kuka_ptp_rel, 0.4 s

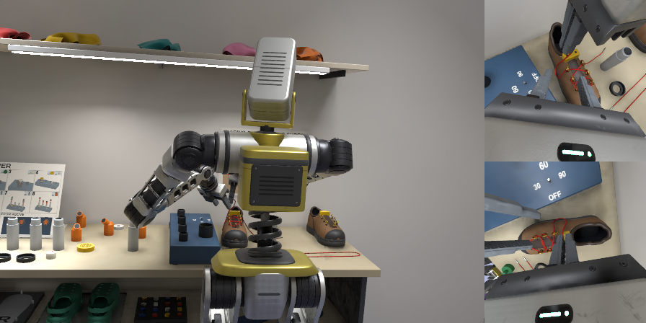R joints 69 -2 -58 56 57 -96 -35, 543 28 157, 4 13 -99, 99 -12 2, 4. L joints 30 31 -39 115 38 -70 8, 487 69 151, 55 -46 -70, -67 -74 -4, 50. Torso joints 454. Base. Camera -1253 268 554, 98 -15 -13, -15 -99 6

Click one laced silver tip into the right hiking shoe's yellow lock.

R: PTP_REL {A1 2.54, A2 -4.64, A3 -2.86, A4 -8.73, A5 -1.60, A6 -2.28, A7 -1.46}
R: GRIP(0.0)
L: PTP_REL {A1 0.99, A2 -9.74, A3 -3.45, A4 -1.06, A5 -16.02, A6 -11.13, A7 17.08}
